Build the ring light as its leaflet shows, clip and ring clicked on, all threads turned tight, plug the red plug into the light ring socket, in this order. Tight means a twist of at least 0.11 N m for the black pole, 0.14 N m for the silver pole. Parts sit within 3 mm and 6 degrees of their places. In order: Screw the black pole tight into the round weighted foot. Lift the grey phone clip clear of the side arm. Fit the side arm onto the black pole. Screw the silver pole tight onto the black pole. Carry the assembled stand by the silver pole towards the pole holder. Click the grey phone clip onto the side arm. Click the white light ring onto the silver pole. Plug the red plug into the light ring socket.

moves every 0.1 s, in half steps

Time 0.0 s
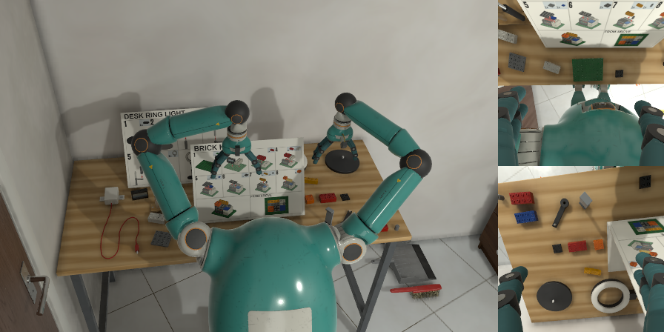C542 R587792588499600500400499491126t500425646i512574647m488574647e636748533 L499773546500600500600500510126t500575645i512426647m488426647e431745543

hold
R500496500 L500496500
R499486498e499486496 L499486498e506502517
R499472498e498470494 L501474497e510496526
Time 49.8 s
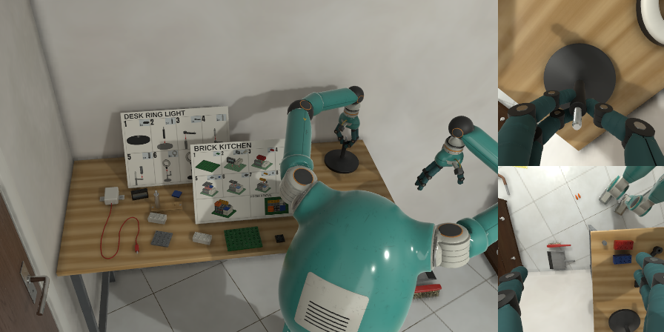C542 R673788556500600500401500487126t500425646i512574647m488574647e724762512 L611827657500600500428500569006t500512644i512486646m488492645e555759609

L502500499499616498500e501506502
L502500499499614498500
L502500499500614500500t500481490i500518492m500511495
L500498500500614500500t500493497i500507498m500504499e503506501
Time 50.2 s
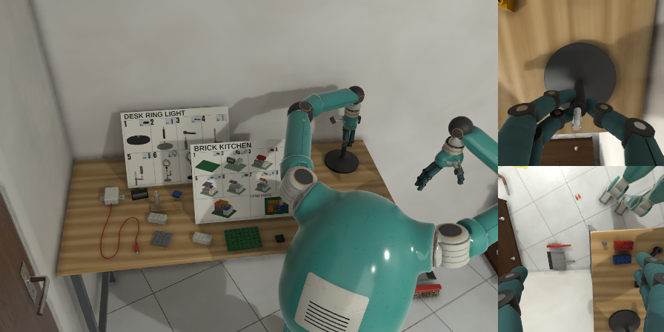C542 R673789556500600500401500487126t500425646i512574647m488574647e724762512 L611827657501600500496500600006t500512644i512486646m488492645e555761609

L500498500500610500500t500501500i500499500m500499500
L500498500500572500500t500502500i500498500m500498500
Lt500503500i500497500m500497500
L497498503500504500500t500504500i500497500m500496500
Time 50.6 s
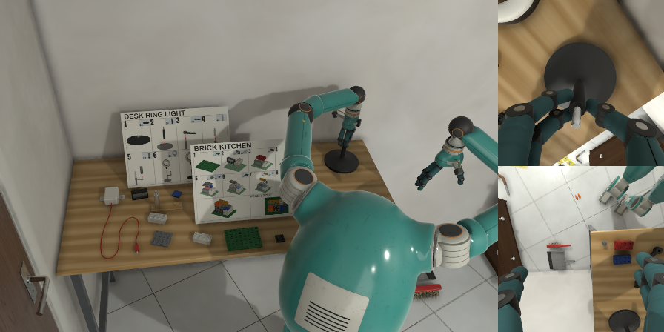C542 R673789555500600500401500487126t500425646i512574647m488574647e724762512 L612827657500600499557501582011t500514645i512483647m488490646e556762609

Lt500503500
Li500499499m500497499
L498500501500494500500m500498499
L498500501500454500500i500502500
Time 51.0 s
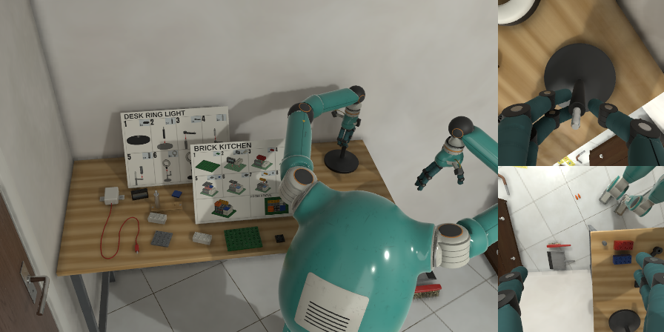C542 R673789555500600500401500487126t500425646i512574647m488574647e724762512 L612826657500600499557501582017t500517645i512481646m488486646e555762609

L498500501501410502500e499490498
L498500501501390502500
L498500501501386502500m500501500
L498500501501384502500m500498501e501490497
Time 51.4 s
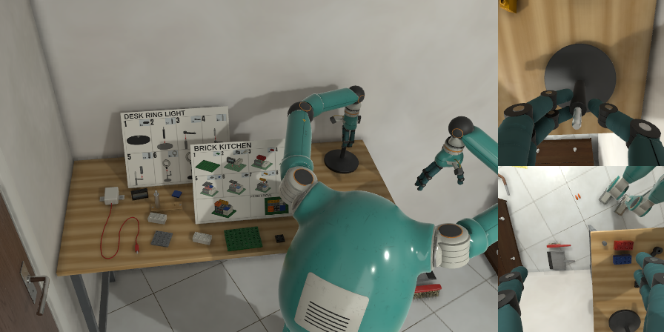C542 R673789555500600500401500487126t500425646i512574647m488574647e724763512 L611826657500600499484501599016t500517645i512482647m488485645e555761609

L497500499501384502500t500501500i500499500m500497501
L497498497501386502500t500502501
L497502497501386502500e499488498
L497500499501384502500
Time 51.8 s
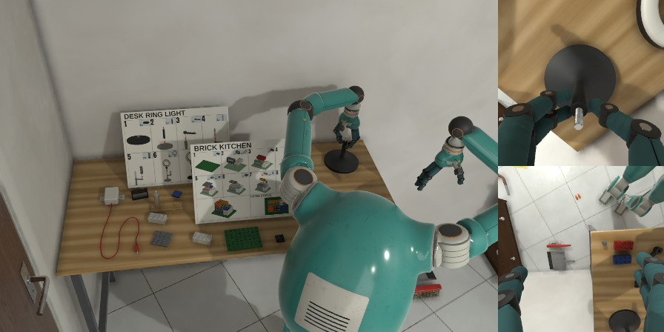C542 R673789556500600500401500487126t500425646i512574647m488574647e724762512 L610827657500600500414500551019t500519645i512482647m488483646e555758609

L501498497500384500500t500501500
L499502496501386502500m500499501e499492498
L499502496501386502500
L503500497501384502500e505488496
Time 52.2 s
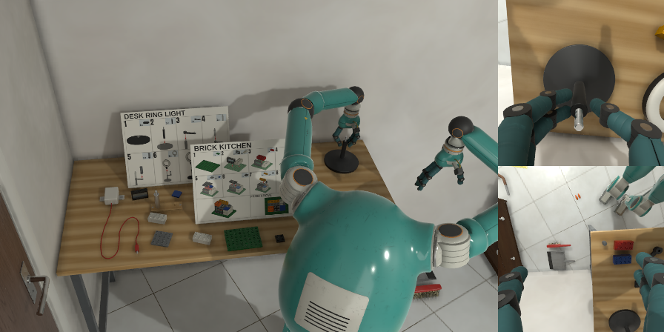C542 R673789556500600500401500487126t500425646i512574647m488574647e724762512 L610827656500600500406500466021t500519645i512482647m488482647e555756609

L501500497501384502500
L504498499501386502500e504486494
L502500499501386502500
L504498499500384500500e507484495
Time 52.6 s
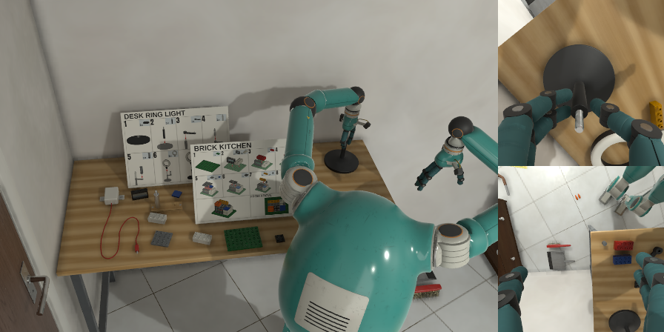C542 R673789556500600500401500487126t500425646i512574647m488574647e724763512 L611827656500600499455499411021t500520645i512482647m488482647e557754608

L502500499501384502500
L503500501501386502500
L503502501501386502500
L503500501501384502500e509490496
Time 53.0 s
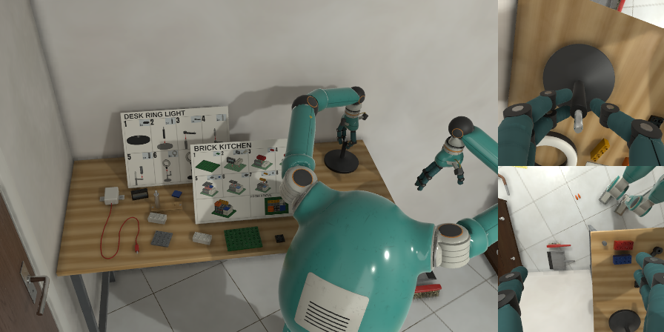C542 R673789556500600500401500487126t500425646i512574647m488574647e724762512 L612827656500600499550499413021t500520645i512482647m488482647e558752607

L503500501501384502500
L503500501503386501500e514486497
L501502502501386502500t500497500i500504500m500504500
L501500502501386502500t500495500i500505500m500506500
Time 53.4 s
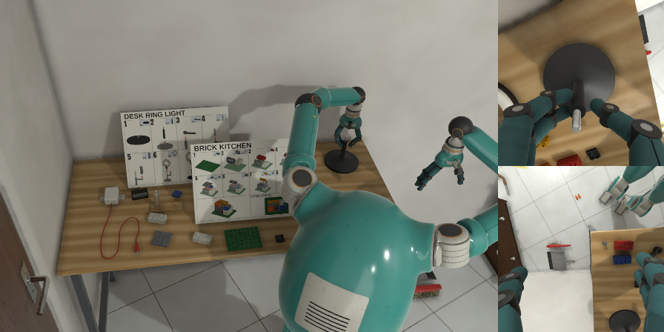C542 R673789556500600500401500487126t500425646i512574647m488574647e724762512 L612827656500600500596500472021t500520645i512482647m488482647e561749606

L500500504501390502500i500505500e515488494
L499500503501428502500t500495500i500501500
Lt500495500i500499500m500501499
L502500499500496500500t500495500
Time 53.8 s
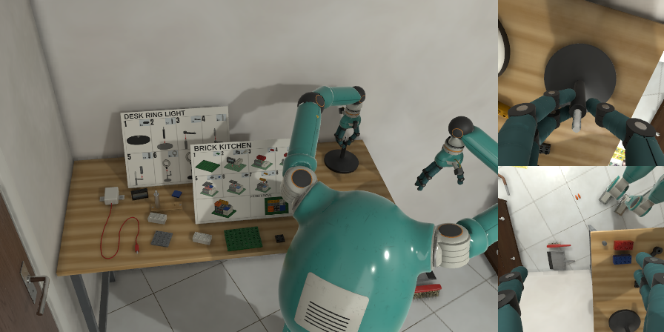C542 R673789555500600500401500487126t500425646i512574647m488574647e724762512 L612827657500600500593500536012t500514646i512485647m488485648e563748605

Lt500493497i500509497m500509497
L500500500500506500500t500484491i500517493m500517493
L499500498500544500500t500477486i500524490m500524490
L501500497499588498500i500521490m500521490
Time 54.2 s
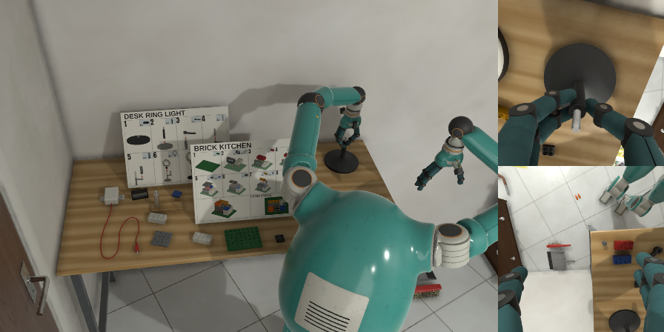C542 R673789556500600500401500487126t500425646i512574647m488574647e724762512 L612827656500600500597501523007t500512645i512487646m488488646e562748606

L501500497499610498500t500477487i500521491m500520491
L499500498499616498500e491506504
L499500498499616498500
L499500498499614498500
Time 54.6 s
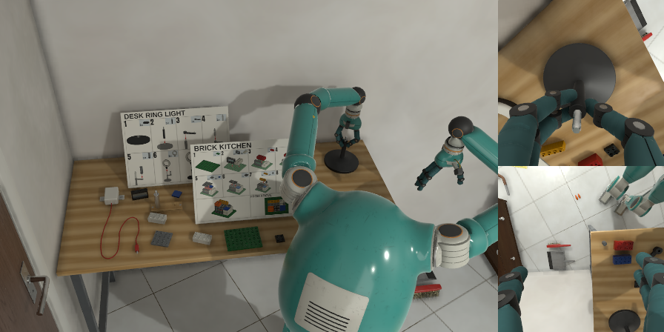C542 R673789555500600500401500487126t500425646i512574647m488574647e724763512 L612827656499600500581500441007t500511645i512487646m488488646e560750607

L500500500499614496500e489510504
L498500501499616496500
L498500501499616498500
L498500501499614498500e493508503
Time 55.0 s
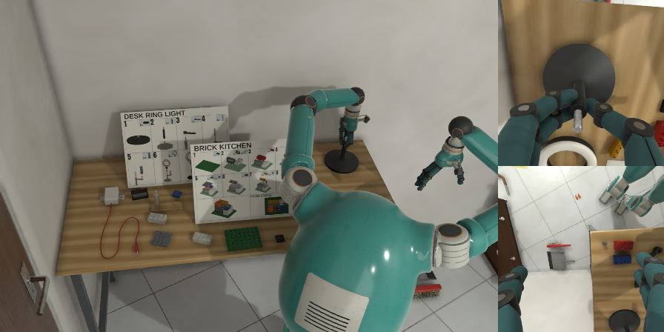C542 R673789555500600500401500487126t500425646i512574647m488574647e724763512 L611827655500600500506500400007t500512645i512488646m488489646e557753608

L499500503499614498500
L499500503499614498500
L499500503499616498500e497510503
L499500503497616499500
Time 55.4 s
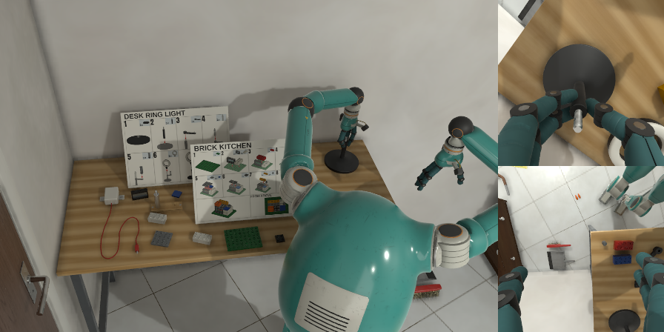C542 R673788555500600500401500487126t500425646i512574647m488574647e724762512 L610827656500600500428500431007t500512645i512488646m488489646e555755608

L500500504499614498500
L501500502499614498500e499510503
L501500504500614500500t500476486m500518492
L501500504500616500500
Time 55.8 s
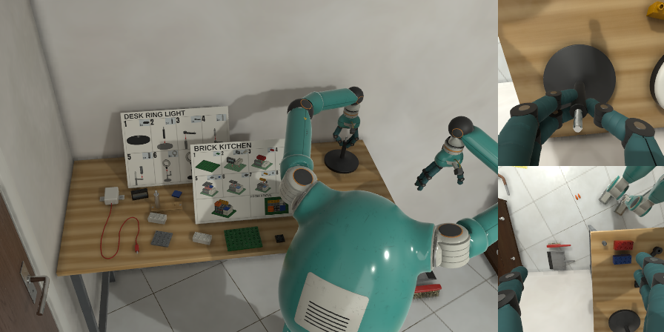C542 R673789556500600500401500487126t500425646i512574647m488574647e724762512 L610827656500600500400500500007t500512645i512488646m488489646e555758609

L501500504499616498500e501508502
L503500503499614498500
L503498503500614500500
L503498503500616500500e504506500
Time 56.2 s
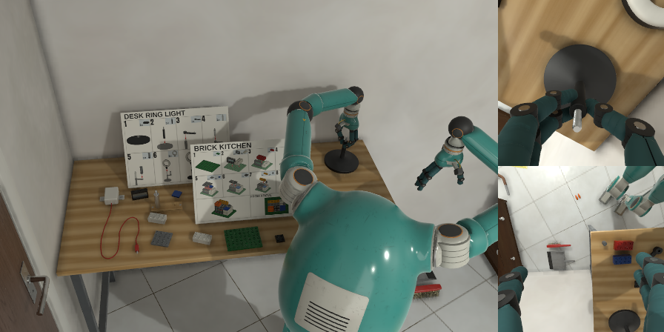C542 R673789556500600500401500487126t500425646i512574647m488574647e724762512 L611827657500600500444500583007t500512645i512488646m488489646e555760609

L504500500499616498500
L504498500499616498500t500481490i500517493m500515494
L504498500499614498500t500492497i500507498m500506498e504500499
L504498499501608497500t500501500i500499500m500499500
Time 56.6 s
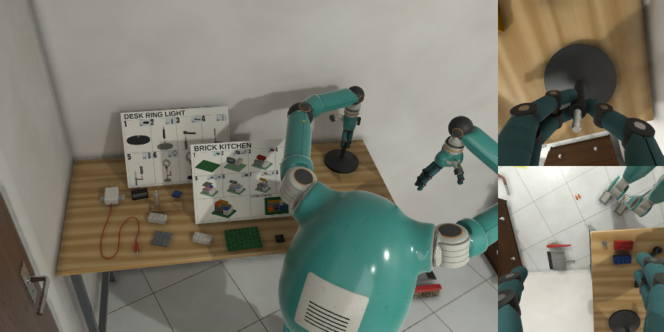C542 R673788556500600500401500487126t500425646i512574647m488574647e724762512 L611827657500600499528501596007t500512645i512487647m488488647e556761609

L502498499502572499500t500502500i500498500m500498500
L502498499500528500500t500503499i500497499m500497499
Lt500504499i500497499m500496499
Lt500503500
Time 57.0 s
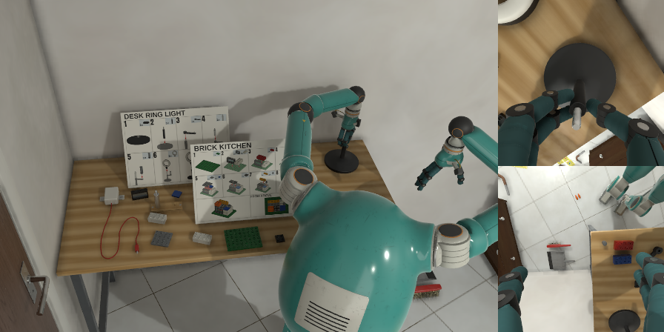C542 R673789556500600500401500487126t500425646i512574647m488574647e724762512 L612827657500600500557500582014t500516644i512483647m488485646e555761609

L498500501500494500500i500498500
L498500501500456500500i500499500
L498502501501410502500t500501500m500498500
L496502501501390502500e502492499
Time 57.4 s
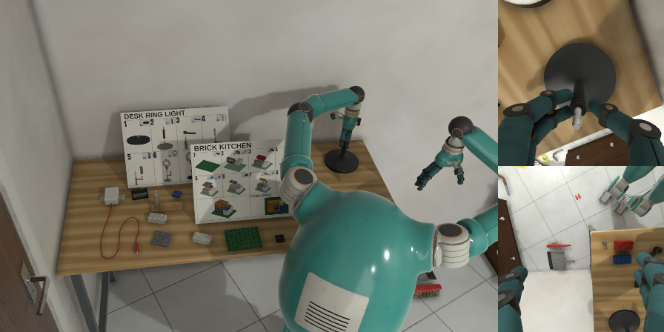C542 R673789556500600500401500487126t500425646i512574647m488574647e724762512 L612827657500600500526500596018t500518645i512482646m488483646e555762609

L496500500501386502500t500502501m500499501
L497498499501384502500
L497500499501384502500e499490498
L497500499500386500500
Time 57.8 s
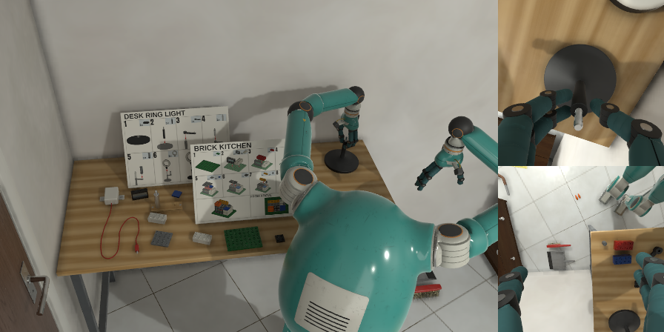C542 R673789556500600500401500487126t500425646i512574647m488574647e724762512 L611827657500600500452500588021t500520646i512482646m488482647e555759609

L497498497500386500500
L499500496501384502500e501488497
L499500498501384502500
L501500497500386500500e504488499
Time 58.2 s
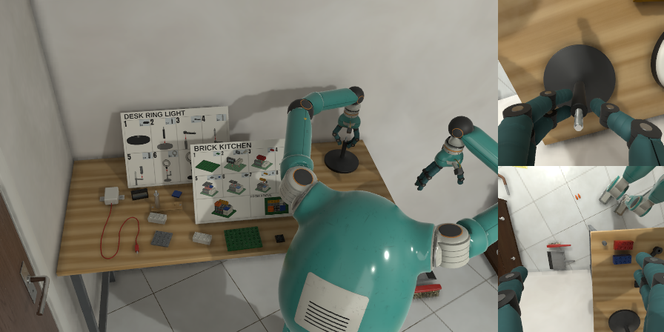C542 R673788556500600500401500487126t500425646i512574647m488574647e724762512 L611827656500600500400500509021t500520646i512482646m488482647e555757609

L499502496500386500500
L501498497501386502500
L501500497501386502500e507488497
L503500497500384500500
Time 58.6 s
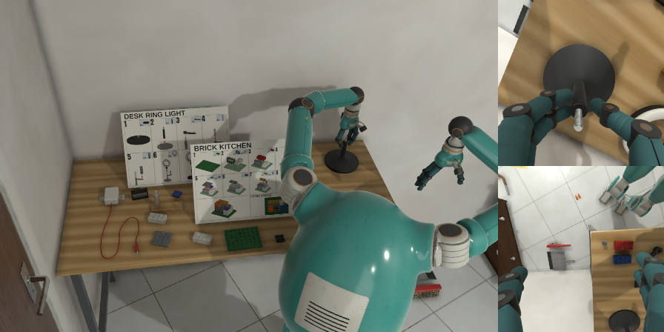C542 R673788556500600500401500487126t500425646i512574647m488574647e724762512 L611827656500600500429500430021t500520646i512482646m488482647e556755608

L504500499500384500500
L502502499499386503500e511490496
L502500499501386502500
L504498500501386502500
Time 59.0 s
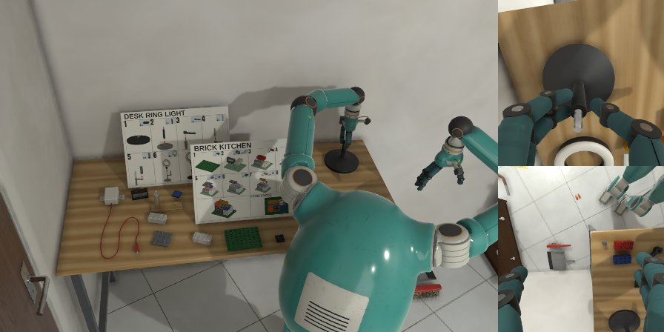C542 R673789556500600500401500487126t500425646i512574647m488574647e724762512 L611827656500600500509500400021t500520646i512482646m488482647e557753608

L504500500501386502500e513488495
L503500501501384502500
L501500502501384502500
L501500502501386502500e511490496
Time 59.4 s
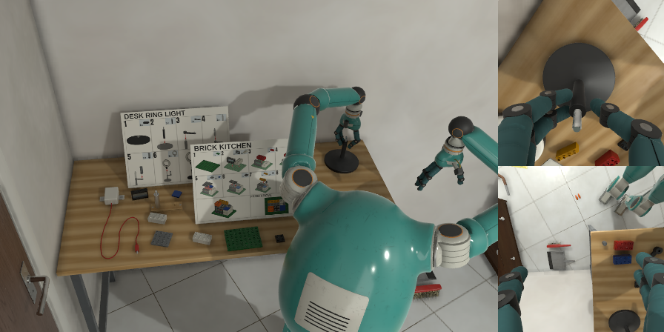C542 R673789555500600500401500487126t500425646i512574647m488574647e724762512 L612827656500600499582500443021t500520646i512482646m488482647e560751607

L501500502501386502500t500496500i500503500m500504500
L501500502503384501500t500495500i500504500m500506500
L499502503501390502500t500494500i500504500e513488495
L501498502500430500500t500494500i500504500m500506500
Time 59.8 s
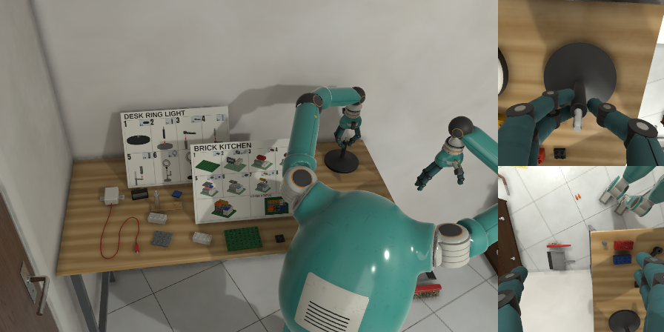C542 R673789556500600500401500487126t500425646i512574647m488574647e724762512 L612827656500600499597500525013t500515646i512485646m488486647e562748606

L501498502500474500500t500497500i500499500m500506500
Lt500492496i500506498m500508497
Lt500483491i500514494m500514493
L500500500500506500500t500482491i500515494m500514493
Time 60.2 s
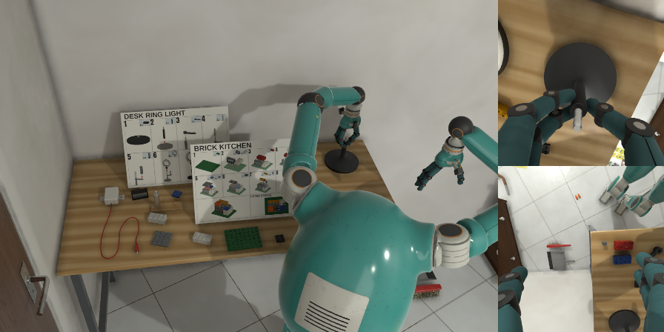C542 R673789555500600500401500487126t500425646i512574647m488574647e724762512 L612827657500600499593500536008t500513645i512486646m488489647e563748606

L502502499500544500500t500482491i500515494m500514493
L501502497500590500500
L499502498499610498500t500481491i500516494m500515494
L499502498499614496500t500479490i500518493m500516493e487510505
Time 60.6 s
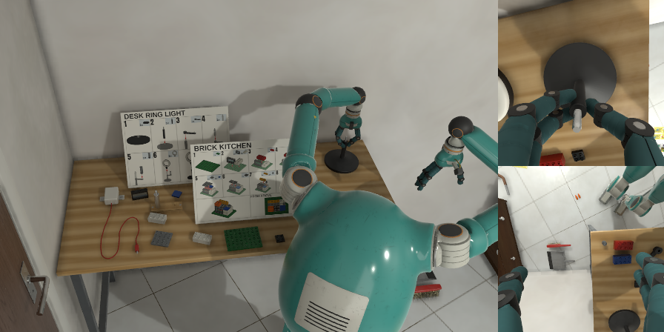C542 R673788555500600500401500487126t500425646i512574647m488574647e724762512 L612827656500600499598500481007t500512645i512486646m488490646e561750607

L499502498499614498500t500477488i500520492m500518492
L499502498499614498500t500476486i500520491m500519490
L499502498499616498500m500519491e491508504
L499502498499616498500t500476487
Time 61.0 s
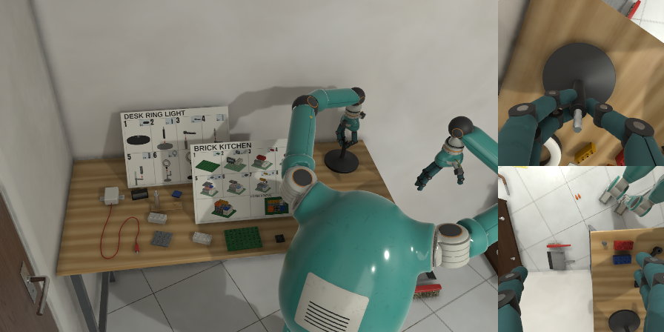C542 R673789556500600500401500487126t500425646i512574647m488574647e724762512 L611827656500600500548500412006t500512645i512487646m488490646e558752607

L500502500499616498500
L500502500497616499500e492510501
L500502500497614499500
L500502500499614498500
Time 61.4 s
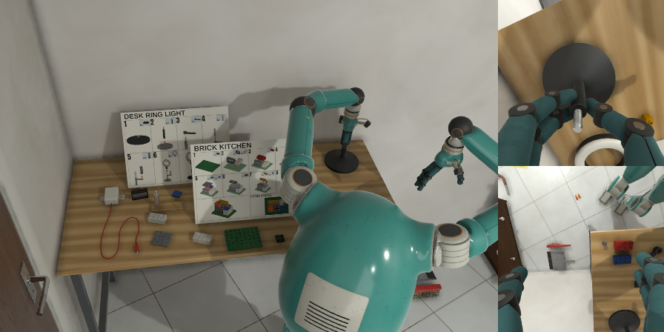C542 R673789555500600500401500487126t500425646i512574647m488574647e724762512 L611827656499600500464500407006t500512645i512487646m488490646e556754608

L500502500499616498500e495510504
L501502502497616499500
L501502502497616499500e501510502
L501502502499616498500
